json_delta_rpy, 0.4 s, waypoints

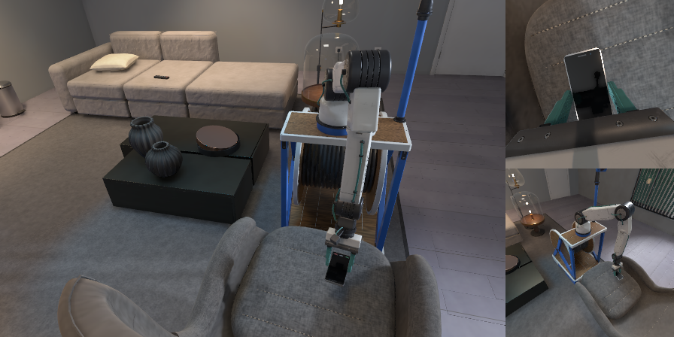R 754 27 566, 33 -5 -94, -16 -99 -1, 65. Camera 1518 -34 1491, -79 -24 -57, -25 97 -5

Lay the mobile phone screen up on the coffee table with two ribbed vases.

{"arm": {"position": {"x": -11.5, "y": -148.8, "z": 27.2}, "rotation": {"roll": -0.1, "pitch": -0.1, "yaw": -15.1}, "grip": 0.50}}
